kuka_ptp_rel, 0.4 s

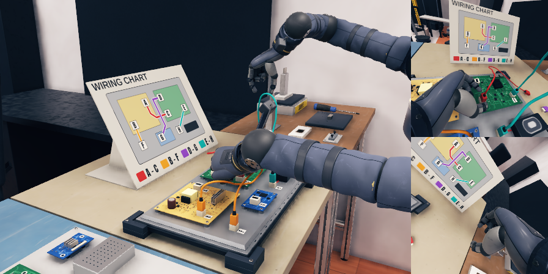R joints 108 27 -92 106 -111 101 -97, 535 -100 205, -4 -20 -98, 98 -21 1, 23, tips 15 20 124, 15 72 125, 6 44 74, -10 40 67, -22 40 60. L joints 41 67 -44 98 112 -46 12, 538 250 74, -14 -72 -68, -98 19 0, 17, tips 15 -24 125, 15 -69 126, 7 -44 67, -10 -41 60, -22 -40 55. Torso joints 637. Camera 383 1068 425, 26 -91 -31, -96 -28 0

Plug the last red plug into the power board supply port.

R: PTP_REL {A1 -0.17, A2 -11.02, A3 -10.67, A4 -0.33, A5 3.52, A6 1.38, A7 15.10}
R: GRIP(7.8)
R: SET_thumb({thumb_x 0.9, thumb_y 10.9, thumb_z -3.0})
R: SET_index({index_x 1.1, index_y -14.2, index_z -3.0})
R: SET_middle({middle_x 0.0, middle_y -0.1, middle_z -2.0})
R: SET_ring({ring_x -0.2, ring_y 0.0, ring_z -2.2})
R: SET_little({little_x 0.8, little_y 0.0, little_z -1.9})
L: PTP_REL {A1 6.88, A2 0.64, A3 2.74, A4 -5.35, A5 2.91, A6 -9.74, A7 0.19}
L: GRIP(16.9)
L: SET_middle({middle_x 0.5, middle_y -0.1, middle_z 0.2})
L: SET_ring({ring_x 0.1, ring_y 1.1, ring_z 5.1})
L: SET_little({little_x 0.9, little_y 1.5, little_z 3.1})
SET_torso({t1 -0.9})
